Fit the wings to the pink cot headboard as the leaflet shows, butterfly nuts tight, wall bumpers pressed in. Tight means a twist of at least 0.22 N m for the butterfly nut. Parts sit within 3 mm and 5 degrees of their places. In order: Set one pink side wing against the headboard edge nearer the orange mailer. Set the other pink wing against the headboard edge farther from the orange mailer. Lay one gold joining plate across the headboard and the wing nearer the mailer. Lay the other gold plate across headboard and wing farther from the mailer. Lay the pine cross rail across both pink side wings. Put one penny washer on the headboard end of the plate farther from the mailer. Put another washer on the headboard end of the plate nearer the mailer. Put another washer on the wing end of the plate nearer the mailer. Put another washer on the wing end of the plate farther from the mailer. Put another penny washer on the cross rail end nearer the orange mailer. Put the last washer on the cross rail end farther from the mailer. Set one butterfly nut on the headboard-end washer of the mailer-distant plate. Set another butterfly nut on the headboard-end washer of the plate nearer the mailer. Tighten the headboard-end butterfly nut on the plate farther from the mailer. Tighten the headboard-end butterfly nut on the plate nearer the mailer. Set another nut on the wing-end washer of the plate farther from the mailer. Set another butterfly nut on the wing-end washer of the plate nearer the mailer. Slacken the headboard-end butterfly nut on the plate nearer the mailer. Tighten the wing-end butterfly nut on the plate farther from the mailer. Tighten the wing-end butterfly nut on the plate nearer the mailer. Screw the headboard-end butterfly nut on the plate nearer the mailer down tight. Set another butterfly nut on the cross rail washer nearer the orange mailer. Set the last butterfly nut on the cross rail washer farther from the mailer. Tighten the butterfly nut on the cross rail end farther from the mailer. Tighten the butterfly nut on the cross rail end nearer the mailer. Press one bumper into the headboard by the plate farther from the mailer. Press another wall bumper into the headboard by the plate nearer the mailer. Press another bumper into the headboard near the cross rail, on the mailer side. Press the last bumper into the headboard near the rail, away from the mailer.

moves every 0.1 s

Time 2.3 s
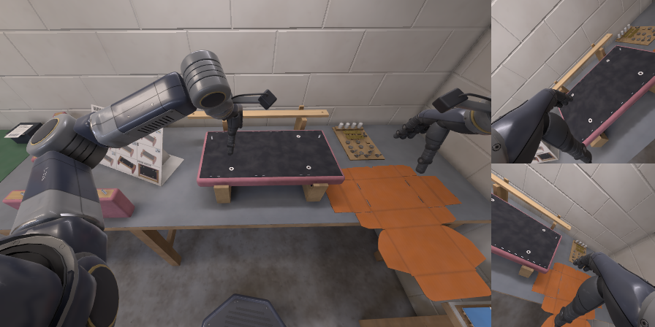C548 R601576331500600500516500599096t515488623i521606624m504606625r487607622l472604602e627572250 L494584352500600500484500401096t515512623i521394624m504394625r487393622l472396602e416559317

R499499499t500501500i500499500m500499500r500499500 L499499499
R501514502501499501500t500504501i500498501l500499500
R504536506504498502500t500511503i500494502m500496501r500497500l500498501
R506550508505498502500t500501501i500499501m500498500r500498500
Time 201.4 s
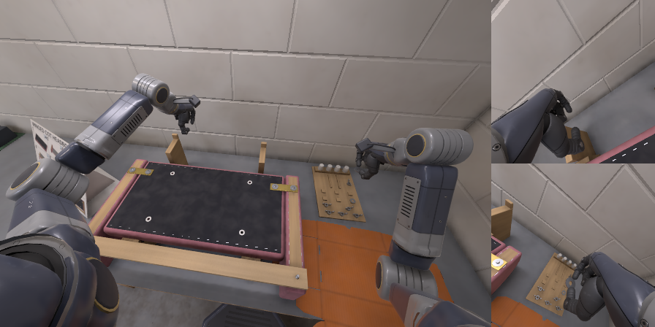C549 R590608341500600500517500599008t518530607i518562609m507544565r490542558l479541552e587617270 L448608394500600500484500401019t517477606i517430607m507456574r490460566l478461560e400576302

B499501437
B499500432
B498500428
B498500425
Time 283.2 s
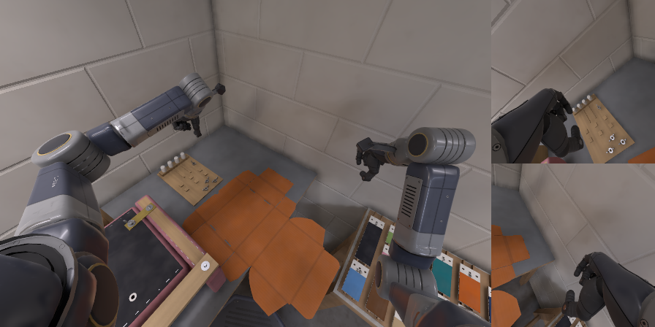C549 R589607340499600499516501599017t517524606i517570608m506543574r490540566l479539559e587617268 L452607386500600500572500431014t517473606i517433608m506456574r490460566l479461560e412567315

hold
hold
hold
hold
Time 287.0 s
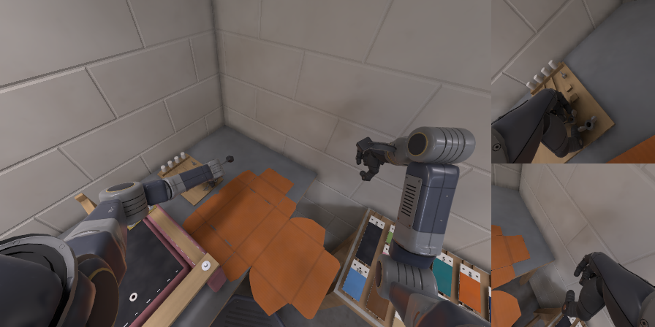C549 R589607341500600499516501599017t517524606i517570608m506543574r490540566l479539559e587617268 L455682383500600500570500429013t517473606i517434608m506456574r490460566l479461560e426600308

hold
Li500505500
Lt500498500i500505500
Li500505500
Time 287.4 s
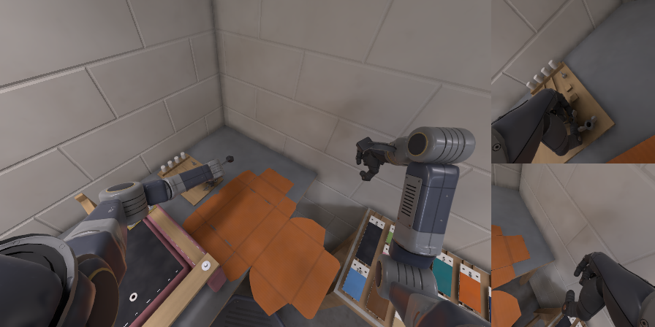C549 R589607341500600499516501599017t517524606i517570608m506543574r490540566l479539559e587617268 L455682383500600500570500429006t517468607i518440608m506456574r490460566l479461560e426600308

Li500501500
Lt501499499i501502499m500500499l500500499
Lt501497497i501504497m500500497r500500497l500500497
Lt501497498
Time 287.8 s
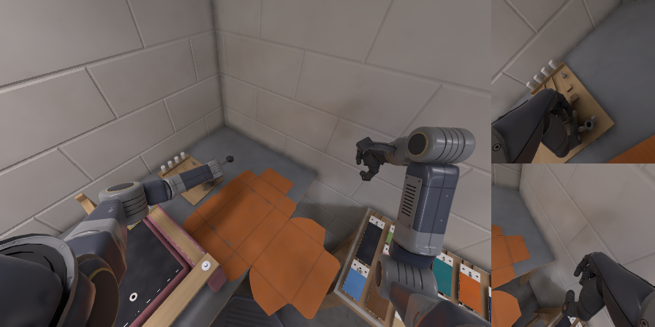C549 R589607341500600499516501599017t517524606i517570608m506543574r490540566l479539559e587617268 L455682383500600500570500429004t518468606i519441608m506456573r490460565l479461559e426600308

Lt500496498i500505498m500500497r500500497
Lm500500497r500500497l501500498
L499499499i501505498m500500497l501499498
Lm500500497r500500497l501499498
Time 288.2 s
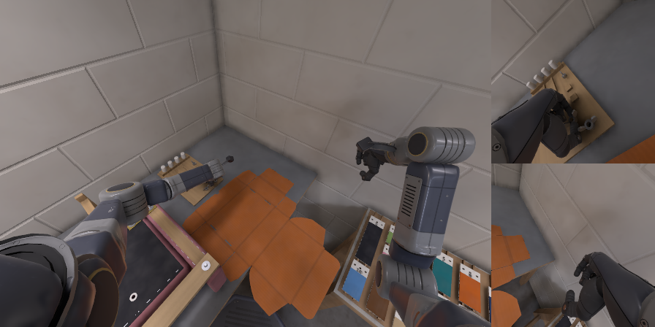C549 R589607341500600499516501599017t517524606i517570608m506543574r490540566l479539559e587617268 L455682383500600500570500429004t518467606i518441608m506456570r490460562l479461556e426600308

Lm500500497r500500497l500500498
hold
Lm500500497r500499497l500500498
hold
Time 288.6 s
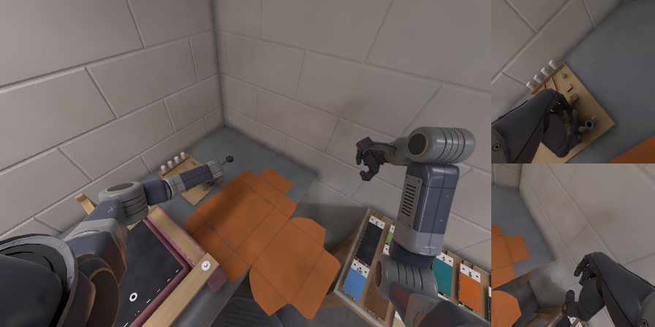C549 R589607341500600499516501599017t517524606i517570608m506543574r490540566l479539559e587617268 L455682383500600500570500429004t518467606i518441608m507456566r491460558l479460553e426600308

L500500498m500500497l500499498
hold
Lm500499498r499499499l500499499
hold
hold
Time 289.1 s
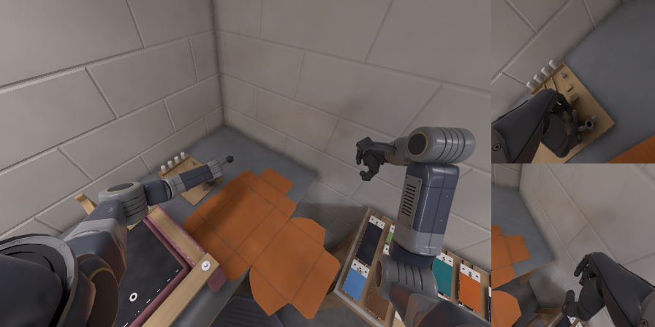C549 R589607341500600499516501599017t517524606i517570608m506543574r490540566l479539559e587617268 L455682383500600500570500429004t518467606i518441608m507455563r490459556l478459551e426600308

R491499508500492500500 L500496499r500498499l500499499
R482499518500484500500t499501500i500499500 L499492499
R480500521500481500500 L499489499500501500500
R480500521501481500500t500501500 L500484498500503500500e492492501
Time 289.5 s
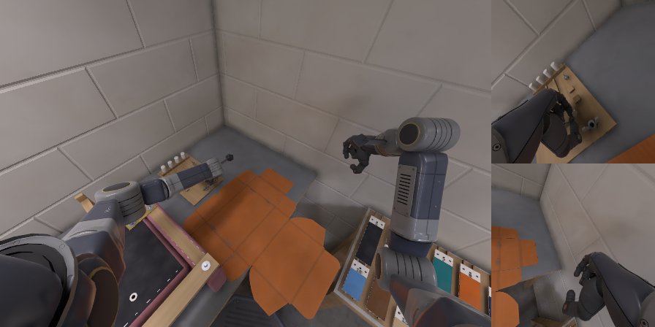C549 R582607348500600499493501600016t517525606i517569608m506543574r490540566l479539559e588614272 L455678383500600500569500428004t518467606i518441608m507455563r490457556l478458550e425600308

R480499520501482500500t501503499i501497498m500500499r500500499 L499471493500508500500e479487498
R480499519500482500500t501500500i500499500m500501500r500500501 L497460488500514500500e468484493
R480499519500481501500t500502499i500497499m500500499r500500499 L497456486500517500500e466483489
R480499520501481501500t500500501i500500501m500500501r500500501 L498455486500517500500e469481489
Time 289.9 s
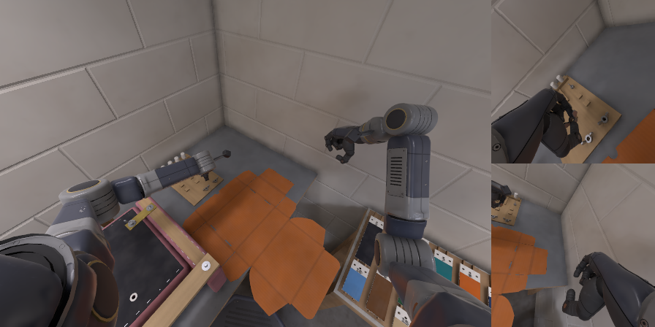C549 R574608358500600499464501593014t517526606i517567607m506544574r490540566l479539559e588609279 L454661378500600500553500415004t518467606i518441608m506455563r490457556l478458550e412593304

R480499521501482500500t500502499i501497499m500499500r500500499 L498455486499517500500e471478490
R480500521501482500500t500501500i500500501m500500501r500500501 L498455487499517500500e473477489
R480500520501482500500 L498455487500517499500e475476488
R482499518500483500500 L498455487500517499500e477475488
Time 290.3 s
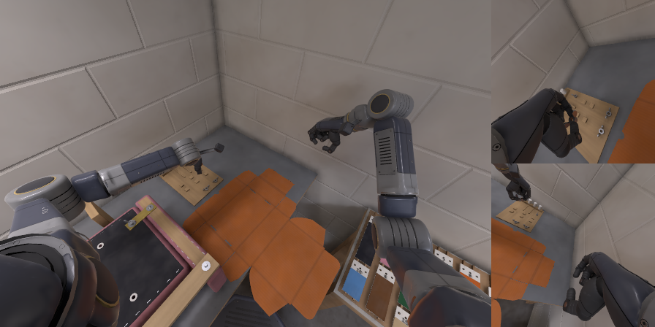C549 R565608368500600499440501580012t517528606i517566608m506543574r490540566l479539559e586602286 L453641373500600500529500404004t518467606i518441608m507455563r490457556l478458550e399583299

R489499510501490501500 L498455486500517500500e480475488
R497499502501497501500i500500499 L498455486499517500500e482473488
L499455486499517500500
L499455486500517500500
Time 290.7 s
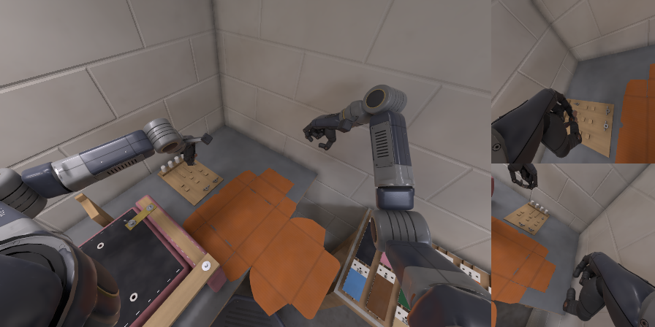C549 R563607370500600499435500576012t517528606i517567607m506543574r490540567l479539559e585599289 L452621367500600500502500400004t518467606i518441608m507455563r490457556l478458550e390571293

L499455487500517500500
L499458488500516499500e491479488
L499474492500510499500e495485493
hold
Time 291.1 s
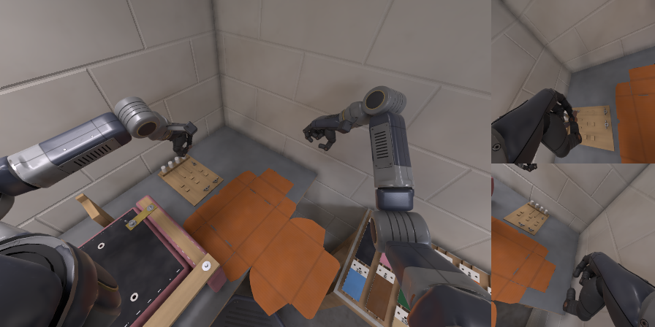C548 R563608370500600499435500576012t517528606i517567607m506543574r490540567l479539559e585599289 L452607363500600500483500401004t518467606i518441608m507455563r490457556l478458550e386563287

hold
hold
hold
hold
hold
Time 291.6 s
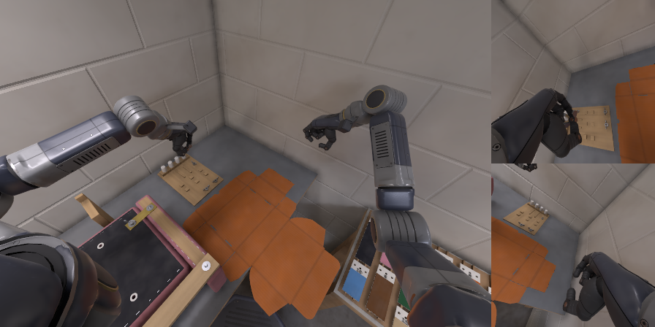C549 R563608370499600499435500576012t517528606i517567607m506543574r490540567l479539559e585599289 L452607363501600500484500401004t518467606i518441608m507455563r490457556l478458550e386563287

R502500498
R502500498
hold
hold
B500500503
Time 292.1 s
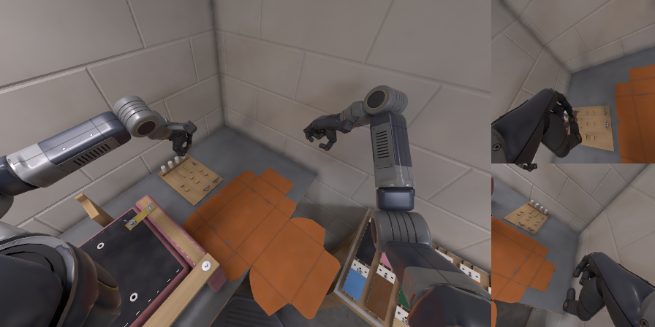C549 R563608370499600499435500576012t517528606i517567607m506543574r490540567l479539559e586600289 L452607363501600500484500401004t518467606i518441608m507455563r490457556l478458550e386563287

L501499498 B500500511
B499500523
B499500536
B499500546
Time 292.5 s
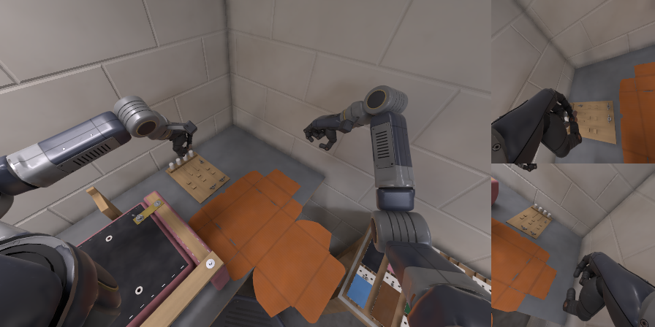C549 R563608369499600499435500576012t517528606i517567607m506543574r490540567l479539559e585600289 L452607363500600500484500401004t518467606i518441608m507455563r490457556l478458550e385563287

B498500555
B498500563
B498500569
B498499572
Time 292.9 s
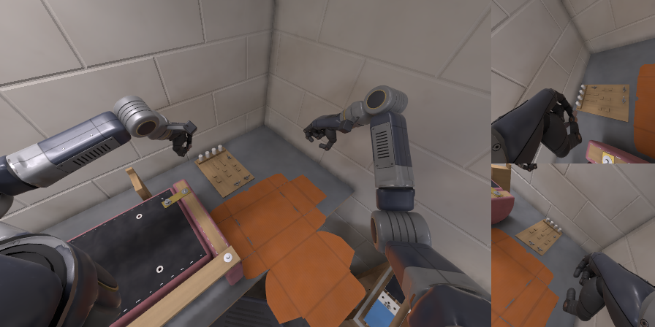C549 R563608369499600499435500576012t517528606i517567607m506543574r490540567l479539559e585600289 L452607363501600500484500401004t518467606i518441608m507455563r490457556l478458550e386563287

B498499574
Lt500497499i501506497 B498500574
B498500571
B498500567
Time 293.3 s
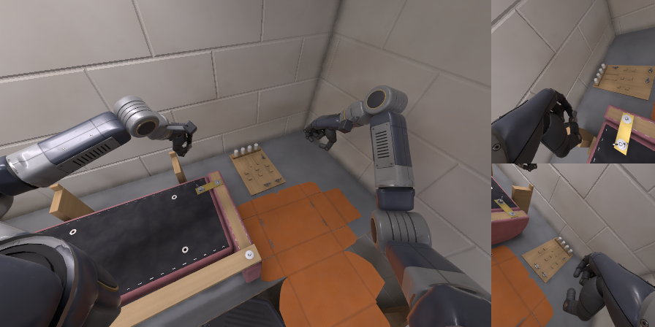C549 R563608370500600499435500576012t517528606i517567607m506543574r490540567l479539559e586600289 L452607363501600500484500401004t518467606i518441608m507455563r490457556l478458550e386563287

B498500561
B499500553
B499500543
L502499499500500501500 B499500532
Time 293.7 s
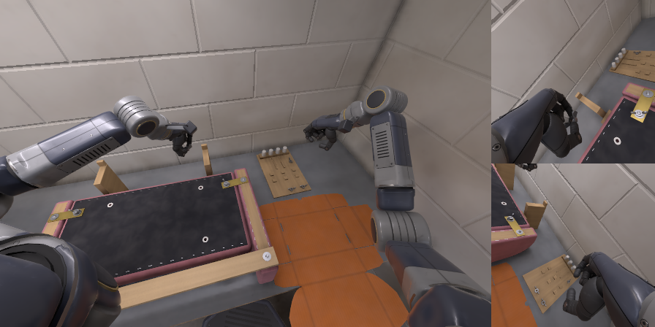C549 R563608370500600499435500576012t517528606i517567607m506543574r490540567l479539559e586600289 L452607363501600500484500401004t518467606i518441608m507455563r490457556l478458550e386563287

B499500520
B500500509
hold
hold
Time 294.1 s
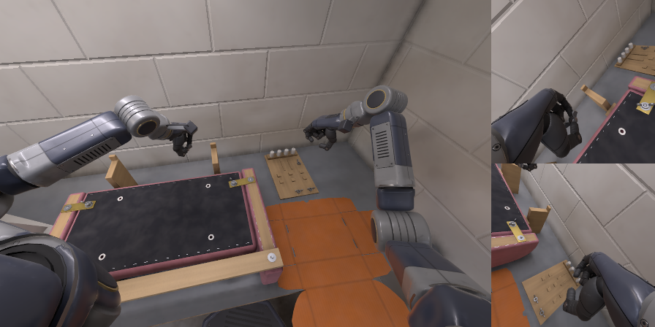C549 R563608370500600499435500576012t517528606i517567607m506543574r490540567l479539559e586600289 L452607363500600500484500401004t518467606i518441608m507455563r490457556l478458550e386563287

hold
hold
hold
Le502510502
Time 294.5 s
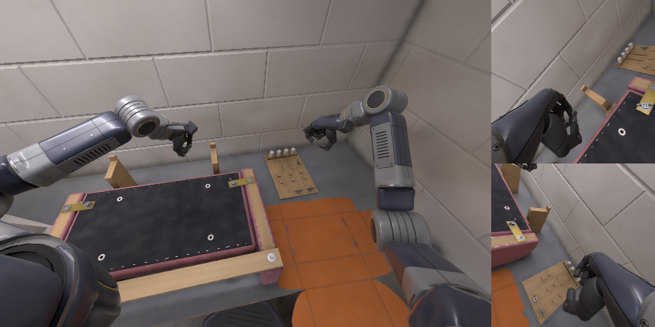C549 R563608370500600499435500576012t517528606i517567607m506543574r490540567l479539559e586600289 L452607363500600500484500401004t518467606i518441608m507455563r490457556l478458550e386563287

Le505528503
Le510543504
Le515547505
Le519545505
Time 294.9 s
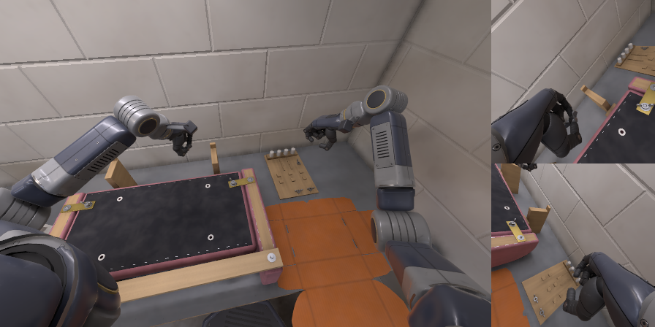C549 R563608370499600499435500576012t517528606i517567607m506543574r490540567l479539559e586600289 L452607363500600500484500401004t518467606i518441608m507455563r490457556l478458550e390579288

L501499499e522542505
Le525539506
Le527536506
Le528532505
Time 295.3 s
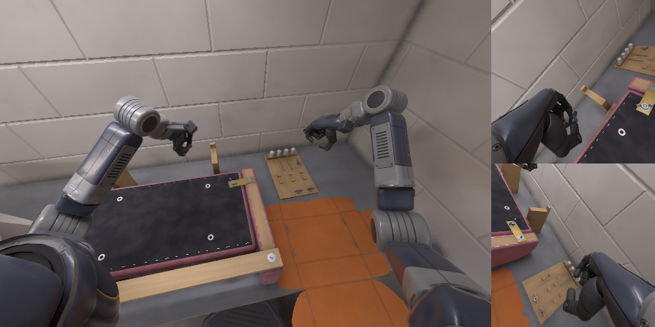C549 R563608370500600499435500576012t517528606i517567607m506543574r490540567l479539559e585600289 L452607363500600500484500401004t518467606i518441608m507455563r490457556l478458550e400597290

Le530529505
Le531526505
Le531523505
Le532520505
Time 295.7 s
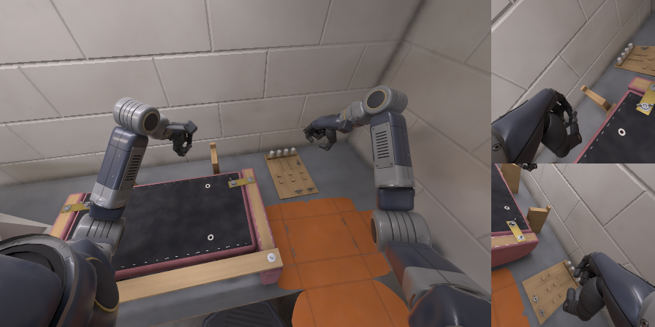C549 R563608370500600499435500576012t517528606i517567607m506543574r490540567l479539559e585600289 L452607363500600500484500401004t518467606i518441608m507455563r490457556l478458550e414609292

Le532517505
Le531514504
Le531512504
Le528509504
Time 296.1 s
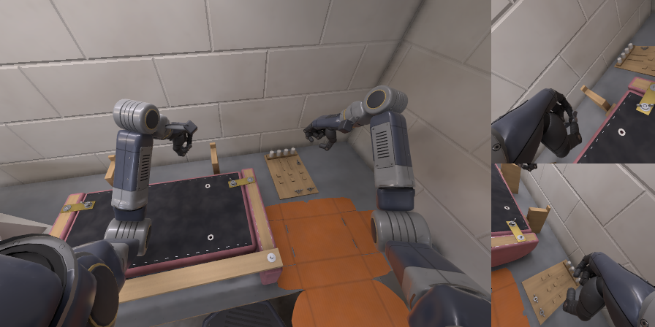C549 R563608370500600499435500576012t517528606i517567607m506543574r490540567l479539559e585600289 L452607363500600500484500401004t518467606i518441608m507455563r490457556l478458550e428616293

L500500498
hold
hold
hold
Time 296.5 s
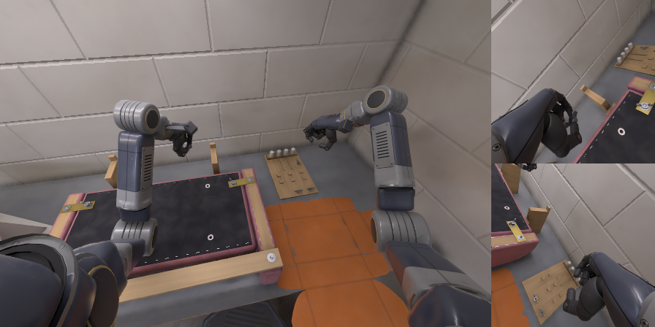C549 R563608370499600499435500576012t517528606i517567607m506543574r490540567l479539559e585600289 L452608363500600500484500401004t518467606i518441608m507455563r490457556l478458550e431617293

R500521498
R500543498
R500550498
R500549498
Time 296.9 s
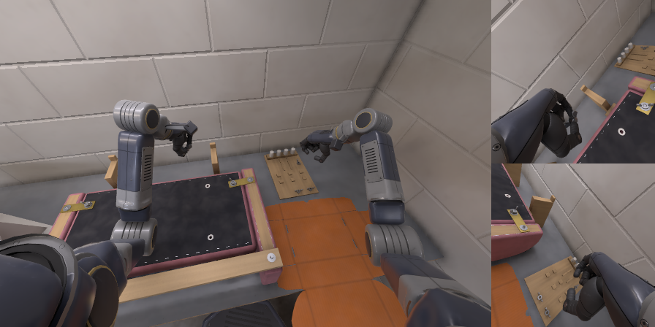C549 R563625369499600499435500576012t517528606i517567607m506543574r490540567l479539559e583607284 L452607363500600500484500401004t518467606i518441608m507455563r490457556l478458550e431617293

R500549498 L500499499
R500549497
R500549497
R500549498
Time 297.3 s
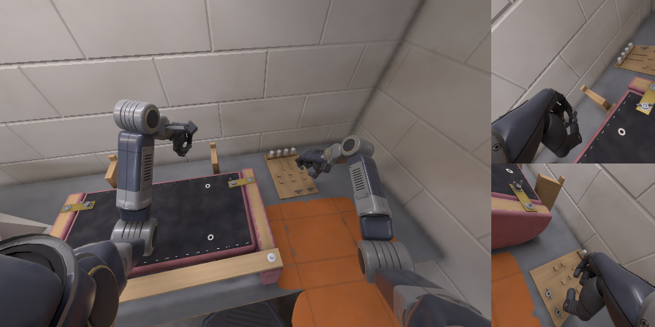C549 R563645369499600499435500576012t517528606i517567607m506543574r490540567l479539559e580614277 L452607363500600500484500401004t518467606i518441608m507455563r490457556l478458550e431617293

R500549498
R500549498
R500548498500501500500
R500544498
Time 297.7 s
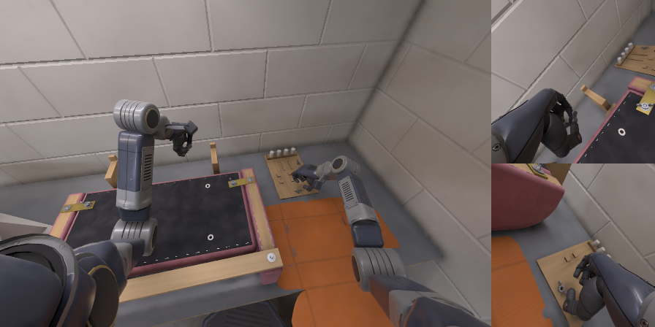C549 R563670368499600499436501577012t517528606i517567607m506543574r490540567l479539559e577618274 L452607363500600500484500401004t518467606i518441608m507455563r490457556l478458550e431617293

R499527498
R500508498
hold
hold
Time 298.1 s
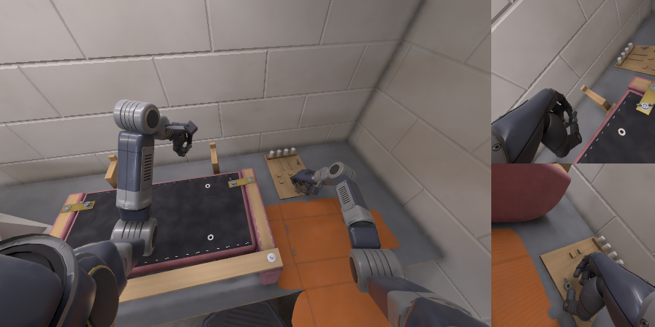C549 R563675368499600499436500577012t517528606i517567607m506543574r490540567l479539559e576618274 L452607363500600500484500401004t518467606i518441608m507455563r490457556l478458550e431617293

R500498499
hold
R500498500
R500498501
hold
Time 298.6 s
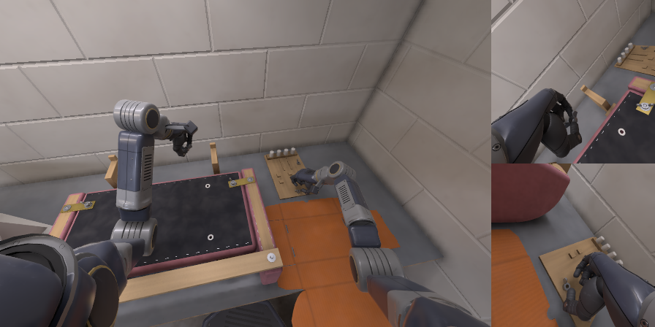C549 R563674369499600499436500577012t517528606i517567607m506543574r490540567l479539559e576618274 L452607363500600500484500401004t518467606i518441608m507455563r490457556l478458550e431617293

hold
hold
R500508498501499500500
R500516498501497500500
R500516498
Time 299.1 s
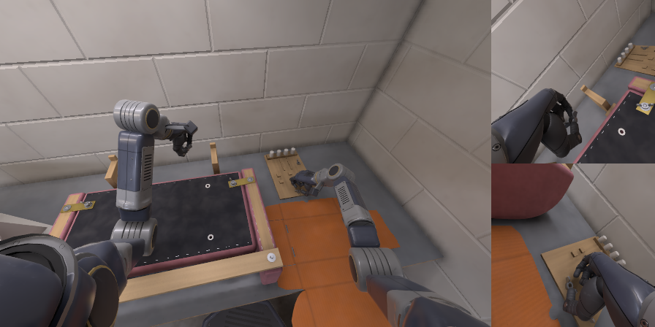C549 R563678368499600500434500575012t517528606i517567607m506543574r490540567l479539559e575618275 L452607363500600500484500401004t518467606i518441608m507455563r490457556l478458550e431617294

R501510499500499500500
R500507499
R500504499
hold
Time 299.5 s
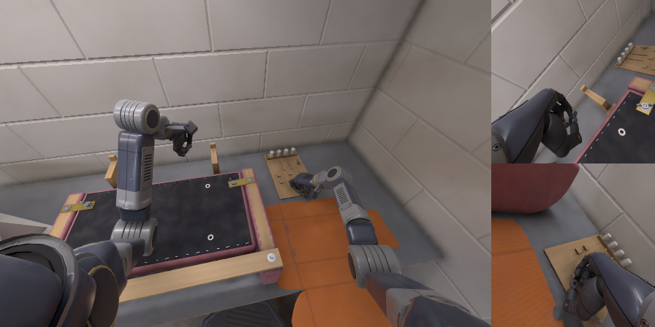C549 R563682368499600499433500575012t517528606i517567607m506543574r490540567l479539559e575617276 L452607363500600500484500401004t518467606i518441608m507455563r490457556l478458550e431617293

R500500499
Rt500504500i500496500
hold
Rt500504500i500496500
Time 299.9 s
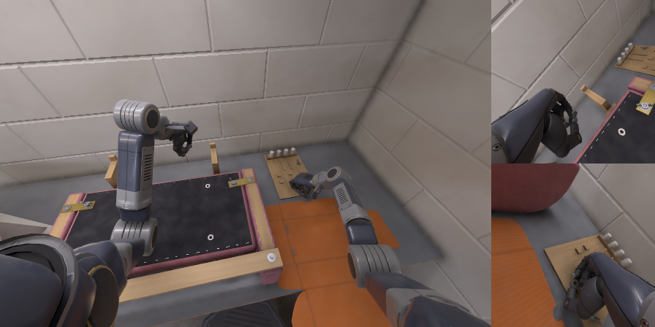C549 R563682369499600500434500575007t517531606i518563607m506543574r490540567l479539559e575617276 L452607363500600500484500401004t518467606i518441608m507455563r490457556l478458550e431617293

Ri500495500
Rt500502500
Ri500495500
Rt500499500i500499500r500500499
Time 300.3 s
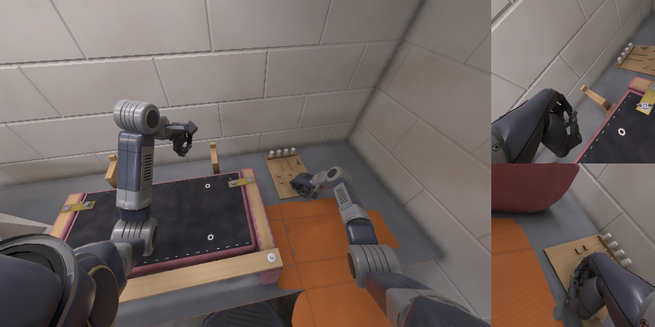C549 R563682369499600500434500575004t517532606i518560608m506543574r490540567l479539559e575617276 L452607363500600500484500401004t518467606i518441608m507455563r490457556l478458550e431617293

Rt501501499i501498499m500500498r500500498l500500499
Rt501503498i501497498m500500497r500500497l501500497
Rm500500497r500500497
Rt500504498i500495498m500500497r500500497
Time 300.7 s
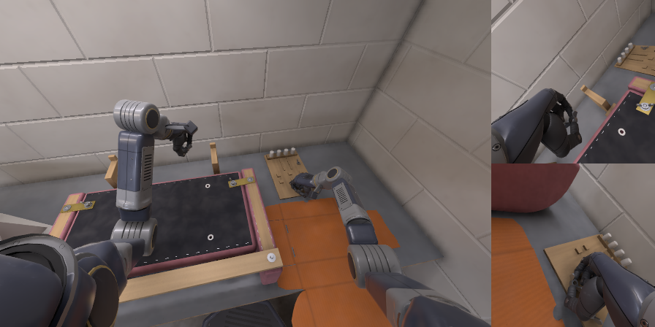C549 R563682369499600500434500575004t518533606i519560607m506544572r490540564l479539557e575617276 L452607363500600500484500401004t518467606i518441608m507455563r490457556l478458550e431617293

Rt500504499m500500497r500500497l501500498
Rm500500497r500500497l500500498
Rm500500497r500500497l500500498
Rm500500497r500500497l500500498
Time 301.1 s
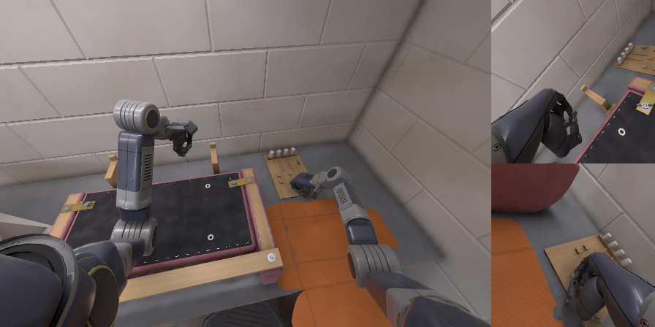C549 R563682369499600500434500575003t518533606i518559608m506544568r490540560l479539554e575617276 L452607363500600500484500401004t518467606i518441608m507455563r490457556l478458550e431617293

hold
R501500498m500500497r500501498l500501498
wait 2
Rm500501498r499501499l500501499
hold
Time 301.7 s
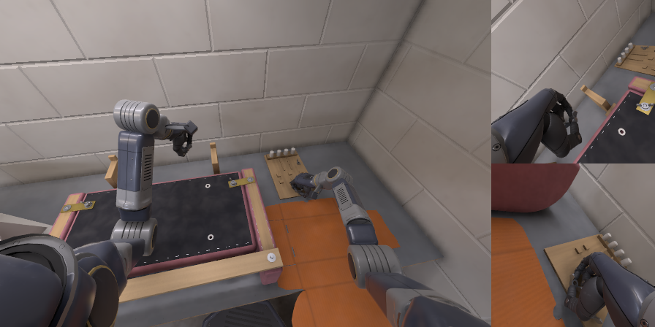C549 R564682368499600500434500575003t518533606i518559608m506544564r490541558l479540552e575617276 L452607363500600500484500401004t518467606i518441608m507455563r490457556l478458550e431617293

R500498499 L498499502500496500500
R500495499r500501499l500501499 L495499507500489500500t499497499i501506497
R501489499 L493499510500485500500
R503485497500501500500 L493499511501484500500
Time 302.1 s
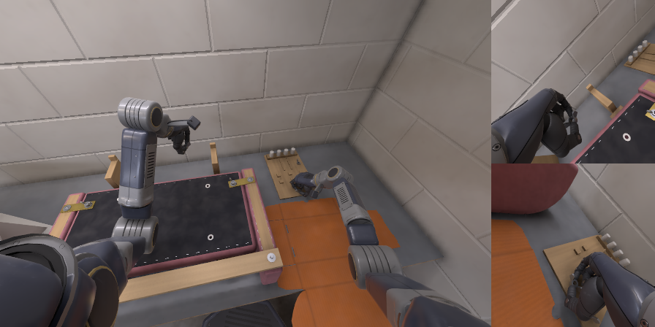C549 R564680368499600500434500575004t518533606i518559608m506545563r490542556l478542551e575618275 L450607366500600499498499400004t517467607i518441608m506455563r490457556l478458550e432616295

R508477495500504500500e508502493 L493499511501483500500
R517465492500509500500 L492499511500483501500
R524457491500512500500 L492499511500484501500
R525455490500513500500 L493499511500484500500
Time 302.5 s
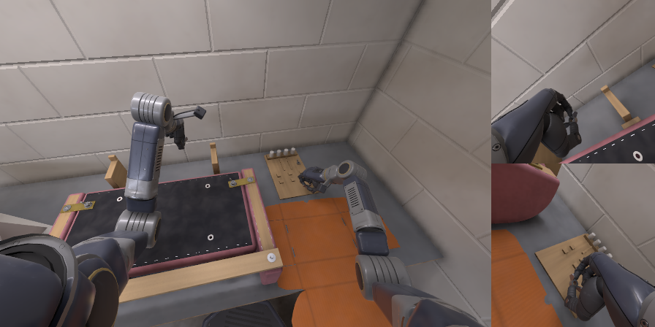C549 R570666366499600500443500582004t518533606i518559608m506545563r490542556l478542551e579620270 L446607372500600500523500403004t517467607i518441608m507455563r490457556l478458550e433614298

R525455491499513500500 L493499511500484500500
R524456490499513500500 L492499511500484500500
R525456490500513500500 L492499511501483500500
R525456490500512500500 L492499511501483500500
